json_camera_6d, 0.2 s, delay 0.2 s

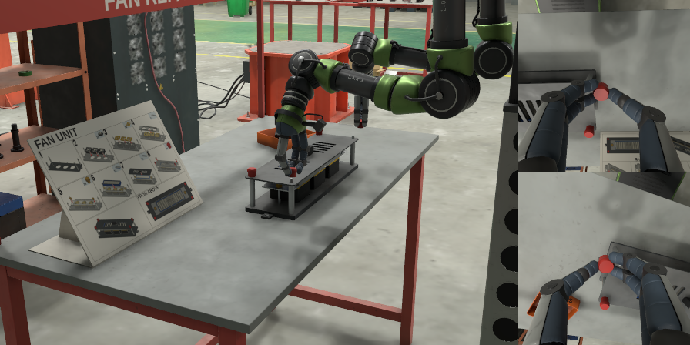R 305 -157 2010, 2 95 33, -13 33 -94, 13, tips 0 -14 144, 12 16 146, -12 16 146. L 77 -10 1588, 1 95 32, -57 27 -78, 13, tips 0 14 144, 12 -16 146, -12 -16 147. Base. Camera 647, -1 -95 -32
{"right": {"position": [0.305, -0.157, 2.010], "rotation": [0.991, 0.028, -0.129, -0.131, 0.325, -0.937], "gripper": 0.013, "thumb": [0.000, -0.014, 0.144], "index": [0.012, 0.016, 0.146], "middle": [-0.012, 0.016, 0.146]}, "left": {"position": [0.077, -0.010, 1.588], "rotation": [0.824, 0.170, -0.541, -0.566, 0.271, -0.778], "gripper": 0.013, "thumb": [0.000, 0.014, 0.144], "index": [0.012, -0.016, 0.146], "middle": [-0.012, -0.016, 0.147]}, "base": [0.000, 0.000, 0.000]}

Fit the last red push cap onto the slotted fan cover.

{"right": {"position": [0.281, -0.142, 1.989], "rotation": [0.991, 0.026, -0.130, -0.132, 0.319, -0.938], "gripper": 0.001, "thumb": [0.000, 0.007, 0.133], "index": [0.012, -0.004, 0.138], "middle": [-0.012, -0.005, 0.136]}, "left": {"position": [0.078, -0.014, 1.627], "rotation": [0.677, 0.229, -0.700, -0.736, 0.231, -0.637], "gripper": 0.000, "thumb": [0.000, -0.009, 0.133], "index": [0.012, 0.004, 0.137], "middle": [-0.012, 0.007, 0.137]}, "base": [0.000, 0.000, 0.000]}
